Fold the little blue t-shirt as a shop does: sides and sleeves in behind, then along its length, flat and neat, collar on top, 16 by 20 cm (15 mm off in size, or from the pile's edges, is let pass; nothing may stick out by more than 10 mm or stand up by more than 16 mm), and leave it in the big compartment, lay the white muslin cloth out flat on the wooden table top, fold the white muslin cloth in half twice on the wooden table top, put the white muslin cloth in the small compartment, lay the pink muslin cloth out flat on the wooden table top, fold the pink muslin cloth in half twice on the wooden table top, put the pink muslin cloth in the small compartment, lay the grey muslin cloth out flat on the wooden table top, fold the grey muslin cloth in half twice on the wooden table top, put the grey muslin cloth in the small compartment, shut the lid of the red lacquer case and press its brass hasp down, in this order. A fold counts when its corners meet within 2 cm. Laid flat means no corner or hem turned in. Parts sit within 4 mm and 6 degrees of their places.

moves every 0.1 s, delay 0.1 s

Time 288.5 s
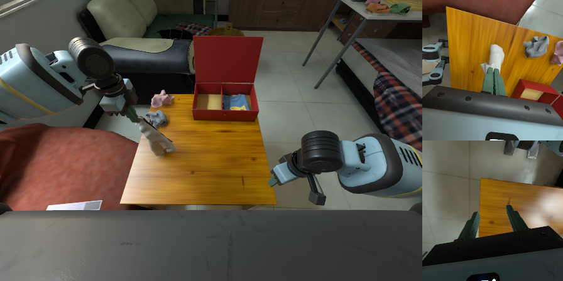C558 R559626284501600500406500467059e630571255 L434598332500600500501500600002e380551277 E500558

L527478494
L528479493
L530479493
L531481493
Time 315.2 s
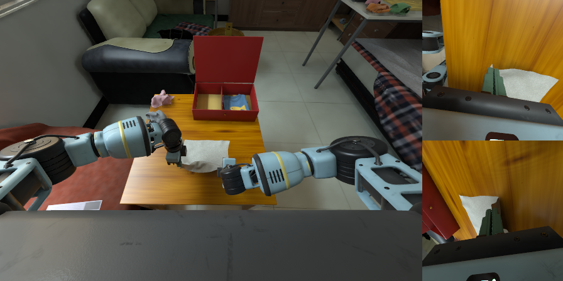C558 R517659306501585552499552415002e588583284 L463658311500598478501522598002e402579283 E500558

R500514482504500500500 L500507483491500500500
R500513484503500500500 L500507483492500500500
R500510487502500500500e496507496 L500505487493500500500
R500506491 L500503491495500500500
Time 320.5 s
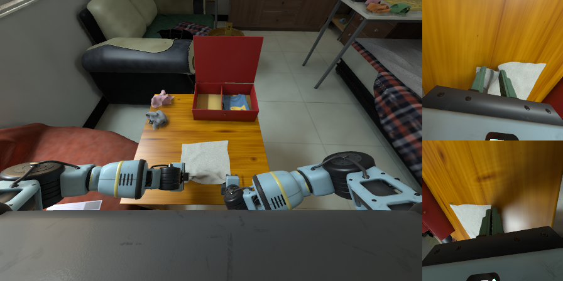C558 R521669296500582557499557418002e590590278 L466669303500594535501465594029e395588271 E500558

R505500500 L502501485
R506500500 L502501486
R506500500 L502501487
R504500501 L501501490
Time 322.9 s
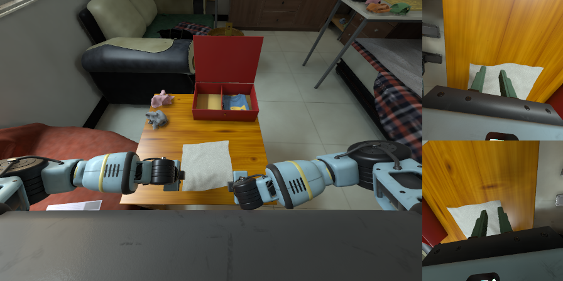C558 R527657293500594535503535406026e599576283 L463658300500598520497480598030e390581274 E500558

R501493525487498500503 L496493518493498500500
R502494530487498500500 L497494520493498500500
R501494536488498500503 L497494520493498500500
R500496538488498501500 L498495521494498500500
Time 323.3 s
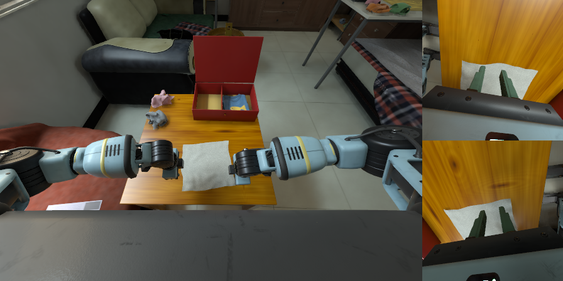C558 R528654305500599516506516402032e598569287 L461655308500600509494491599033e392577277 E500558

R500497538489498501500 L498497521494498500500
R500498532492498500500e485493509 L499498518496498500500
R500499523494499500500 L500499512497499500500
R500499512 L500500506
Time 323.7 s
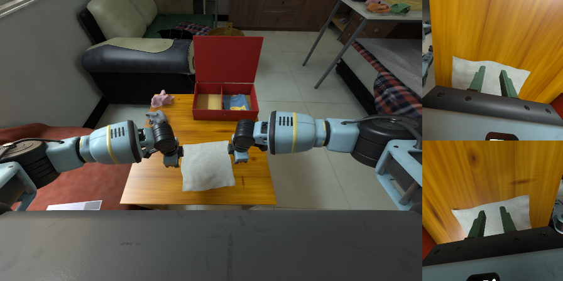C558 R528654320500600501509501400032e592566290 L461653316500600501491499600033e396576280 E500558

R500500503500500500503
hold
hold
R500500500
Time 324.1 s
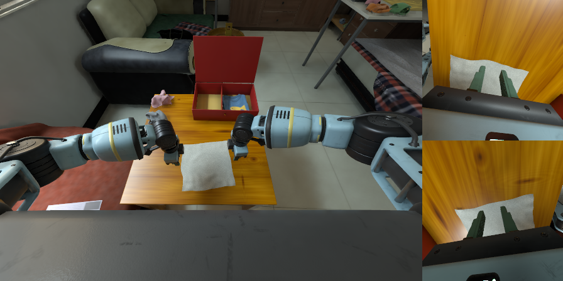C558 R528654322500600500509500400035e592566291 L461653317500600500491500600033e396576280 E500558

hold
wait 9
R498505500 L502505500
R496511500 L504510500
R493517501 L506516501e509505503
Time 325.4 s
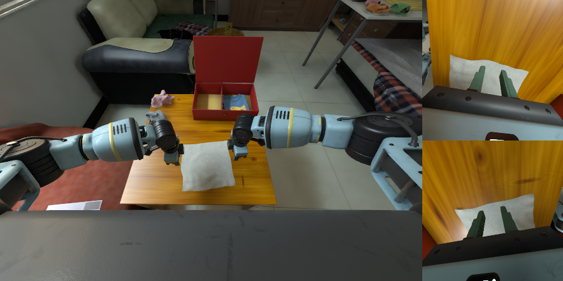C558 R528655322500600500509500400035e590568291 L461655317500600500491500600033e397578280 E500558

R492521501 L507519502
R492521500 L507519501
R494519501500501500500 L505519500
R495517501 L504517500
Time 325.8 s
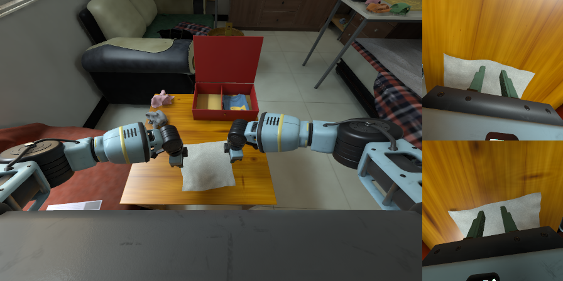C558 R524664322500600500509500400035e585573290 L464663317500600500491500600033e402581281 E500558

R497515500 L502515500
R498512500 L501511501
R500510501 L501510500
R500509500 L500508500
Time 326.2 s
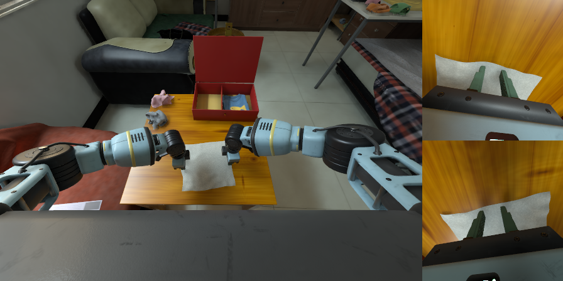C558 R523670322500600500508500400035e582576289 L465669317500600500491500600033e404584280 E500558

R500507500 L499506500
R500504500 L500504500
R500502500
R500502500500500500497
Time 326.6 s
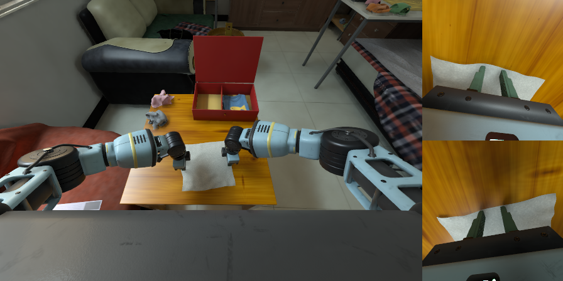C558 R523672322500600500509500400035e581578289 L465671318500600500491500600033e405584280 E500558

L500503500
R500502500500500500490
hold
R500502500500500500509
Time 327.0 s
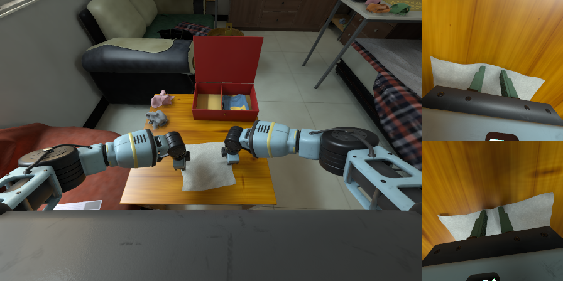C558 R523672322500600500509500400025e581578289 L465671318500600500491500600033e405584280 E500558

hold
hold
hold
R500502499500500500492 L500503500500501500493
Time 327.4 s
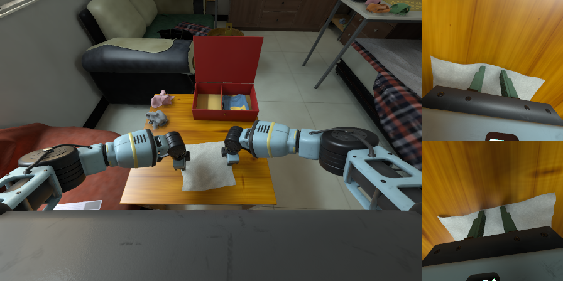C558 R523672322500600500509500400033e581578289 L465671318500600500491500600033e405584280 E500558

hold
R501502500
hold
R501502500499500500494 L500503500500499500493
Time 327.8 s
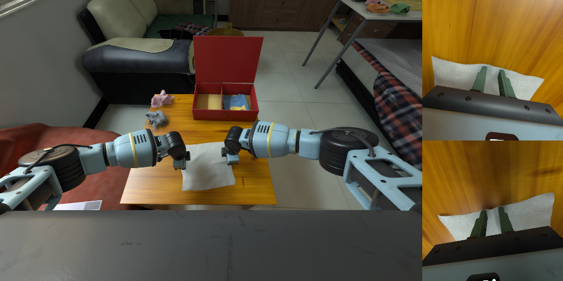C558 R523672322500600500509500400026e581578289 L465671318500600500492500600026e405584281 E500558

hold
L500503500500500500500
hold
R500502500500500500493 L500503499500500500493
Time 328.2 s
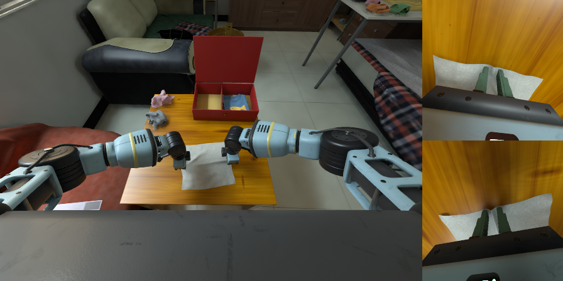C558 R523672322500600500509500400020e581578289 L465671318500600500491500600019e405584281 E500558

hold
hold
hold
R501502500500500500495 L499502500500500500495
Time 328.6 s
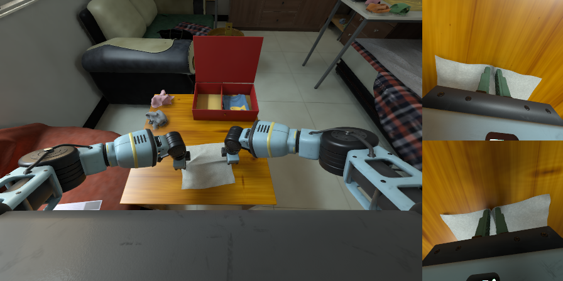C558 R523672322500600500509500400013e581578289 L465671318500600500491500600013e405584280 E500558

Re499498501
R501502500500501500503
hold
hold
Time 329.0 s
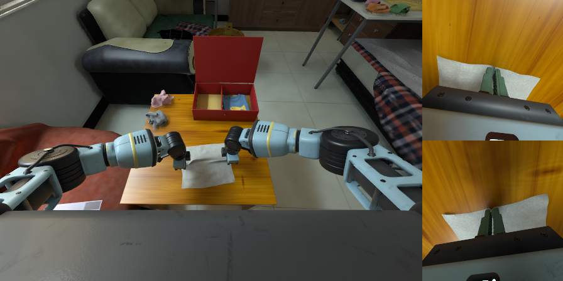C558 R523672322500600500508500400007e581577290 L465671318500600500491500600006e405584280 E500558

R501502499500500500495 L499502500500500500495
hold
hold
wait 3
R501497500 L499498500
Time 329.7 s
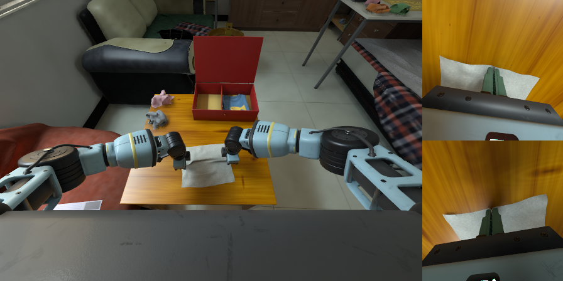C558 R523672322499600500508501400002e581577289 L465671318500600500492500600002e405584280 E500558

R502491500 L499492500
R502483501 L499483500
R501478500 L499477500
R501475500 L499475501
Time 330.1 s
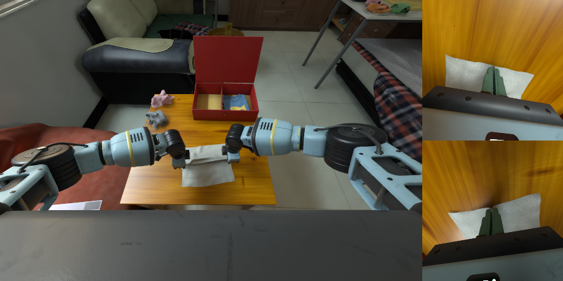C558 R523666322499600500508500400002e584574290 L465664317501600500492500600002e402582281 E500558

R501474500 L499474502e494486506
R501474501499500499500 L499473503
R501473503e505483505 L499473504499501501500
R501473505500501500500e504482505 L499474508499502501500
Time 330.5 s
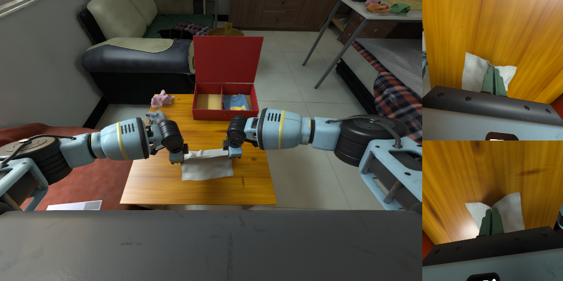C558 R523654323500600500508500400002e587567292 L465652319500600500492500600002e400576283 E500558

R501474507500502500500 L499474512500503500500
R501477510500503500500 L499478515
R501483512 L499483517500502501500
R501488514499502499500 L499487519500502501500
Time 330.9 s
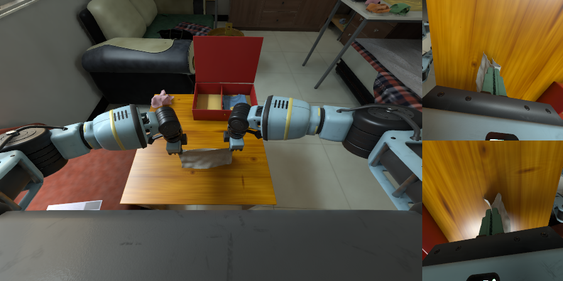C558 R524644327499600500505500400002e588562293 L465643325500600500496500600002e400571286 E500558

R501490516500502499500 L500490520500502500500
R501492519500502500500 L500493523500502500500
R501494522500502500500 L500494526500502501500
R500496524500502500500 L500496527500502501500
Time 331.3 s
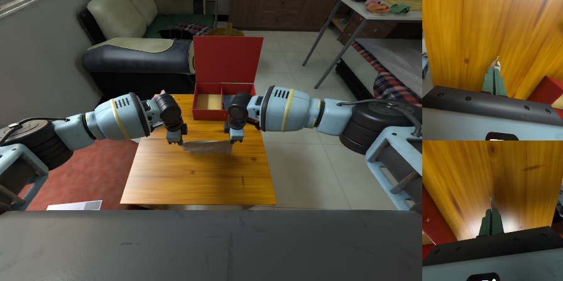C558 R524640335500600500501500400002e585561295 L465639335500600499498501600002e405569289 E500558

R501497524500502500500 L499497527501502500500
R501499520 L500498523
R501500515 L500500516500501500500
R500501507 L499501508500501501500
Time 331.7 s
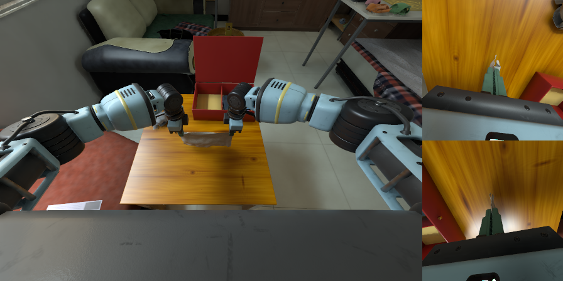C558 R524639344500600499500499400002e580561296 L465638344501600499500501600002e411568291 E500558

hold
hold
hold
hold
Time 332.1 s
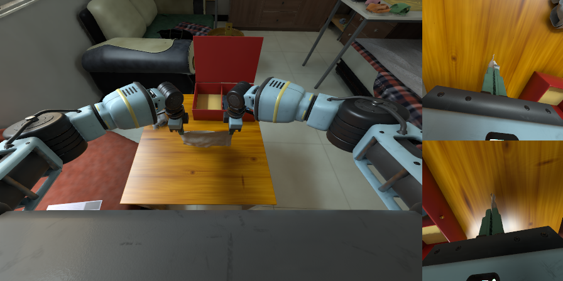C558 R524639344500600500500500400002e580561296 L465638345500600500501500600002e411568292 E500558

hold
hold
hold
hold
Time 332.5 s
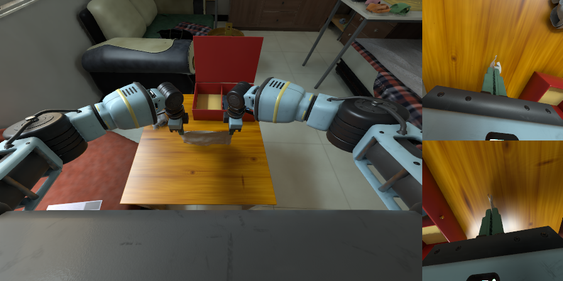C558 R524639344500600500500500400002e580561296 L465638345500600500501500600002e411568292 E500558

hold
hold
hold
hold
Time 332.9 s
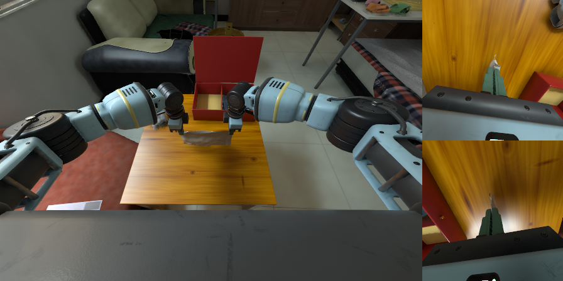C558 R524639344500600500500500400002e580561296 L465638345500600500501500600002e411568291 E500558

R501502497501501500500 L500502497501500500500
R501504494502501500500e506498500 L500504493502500500500
R501508489504500499500 L499508488504500500500e489501496
R500510485505500499500 L499510485505500500500
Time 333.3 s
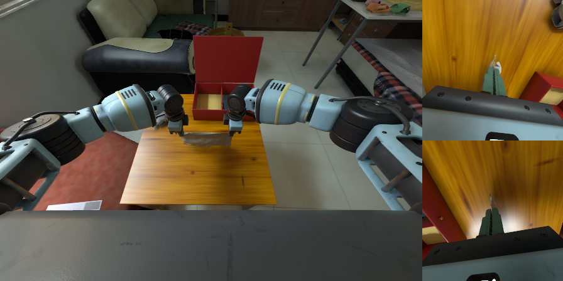C558 R524641341500600503499503400002e582560295 L465640342500600503501497600002e408568290 E500558

R500512482505500500500 L499511483506500500500
R501514481506500500500 L500513481506500500500
R501514482507501499500 L500513482507500500500
R501514482508501499500 L499514481507500500500
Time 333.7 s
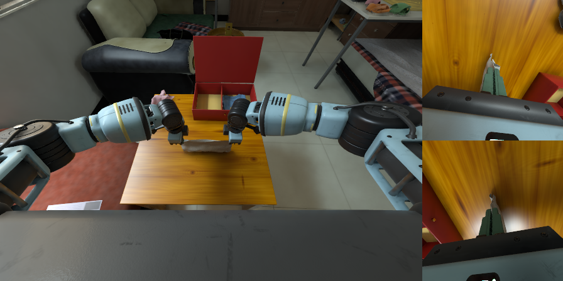C558 R524647334500599512499512401002e587563293 L465645334500599513501487599002e402571286 E500558

R501514482508500499500 L499514481508500500500
R502514482508500499500 L499514482508500500500
R502515482509500499500 L500514482509500500500
R501515483509500499500 L500515482510500500500
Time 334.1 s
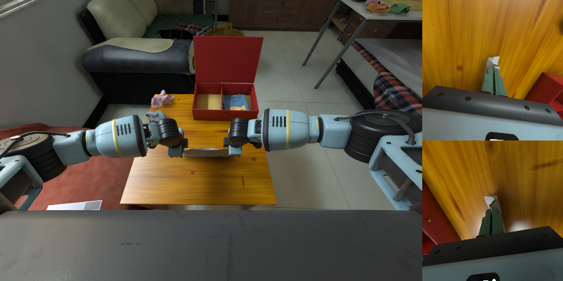C558 R524653326500597525499525403002e591567291 L465651327500597525501475597002e398576282 E500558

R501515483510501500500 L499515482510500500500
R502516483510501500500 L499515483510500500500
R502517483510500499500 L499515483510500500500e495511490
R502516484510500499500 L499515483510500500500
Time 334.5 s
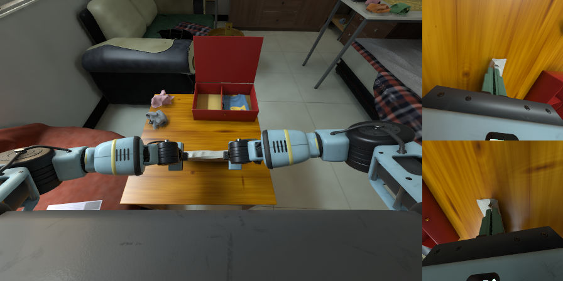C558 R524659318500592539499539408002e592573288 L465658319501592539501461592002e395581277 E500558

R501516484511500499500e497517493 L499516484511499500500
R502516484512501499500e496518492 L499516484512499500500
R501517485512501499500 L499515484511500500500
R501516486511500499500 L499514486511500500500
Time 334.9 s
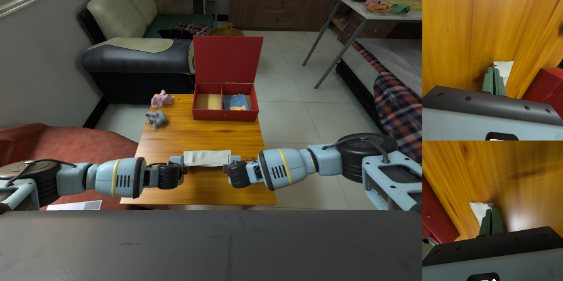C558 R523666311500584554499554416002e591581284 L465664312501585553501447585002e394588271 E500558

R502512490509500499500 L499512489509500501500
R502508493506501500500 L499508493506500501500
R501505496503501500500 L498504497503499500500
R501502499
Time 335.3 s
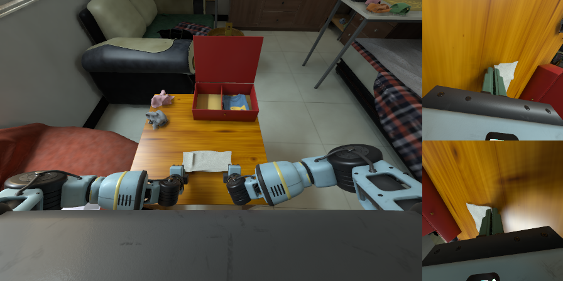C558 R523669308500579561499561421002e590586281 L465668309501579561501439579002e395592267 E500558

hold
L499500500
R502500501500500499510 L499500500500500501510
R502499502500500499505 L499499501500500501505
R500498503500500500505 L500498503500500500509
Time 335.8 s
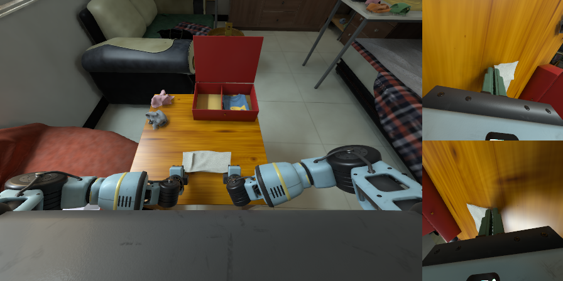C558 R524669308500579561500561421010e590586281 L464668309500579561501439579012e395592267 E500558

R499498503 L501497503
R499497502500501500507 L501497501500500500506
R499497497 L500498496
R499498490 L500499491
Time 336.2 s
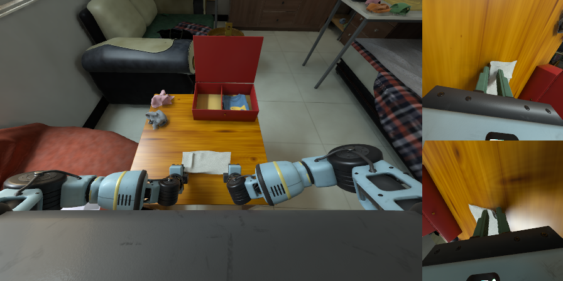C558 R524668309501579561499561421018e590585281 L465667309500579561501439579018e394592267 E500558

R500500484 L500499484
R500499482 L500498482
R500495488494500500500e502494503 L500495488495500500500e497495502
R501490497488499500500 L499490497489500500500
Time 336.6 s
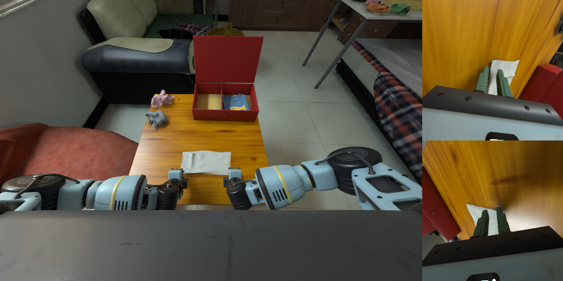C558 R523668302501580560499560420018e591586281 L464666303501580560501440580018e393592266 E500558

R501482504485499500500 L499482505484500500500
R502477505483500500503 L499478507482500500503
R502478507482500501500 L500480509482500501500
R503483509482500501504 L500486512483500501506
